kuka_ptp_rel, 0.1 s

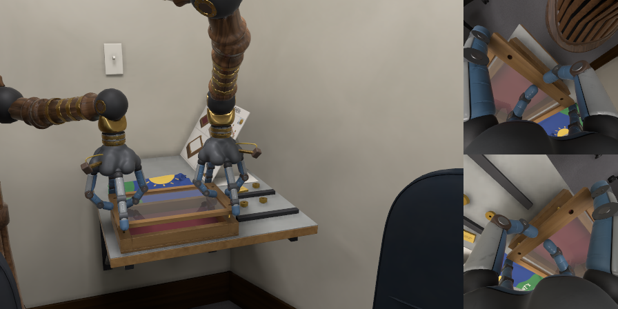R joints 103 86 -135 114 63 -52 -104, 320 -604 86, 0 0 -100, -60 80 0, 23, tips 0 -21 163, 123 0 174, 0 21 164, -123 0 174. L joints -45 31 -58 85 26 -101 51, 145 -367 87, -1 0 -100, -60 80 0, 23, tips 0 20 164, 123 0 174, 0 -22 164, -122 0 174. Torso joints 504. Base. Camera -886 -980 587, 92 26 -29, 28 -96 1

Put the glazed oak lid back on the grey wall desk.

R: PTP_REL {A1 -0.82, A2 -0.25, A3 0.49, A4 1.26, A5 -0.66, A6 -1.17, A7 2.07}
R: GRIP(8.3)
R: SET_index({index_x -3.4, index_y 0.0, index_z 1.6})
L: PTP_REL {A1 2.32, A2 -1.18, A3 -0.71, A4 2.37, A5 -0.63, A6 -1.30, A7 -0.84}
L: GRIP(7.8)
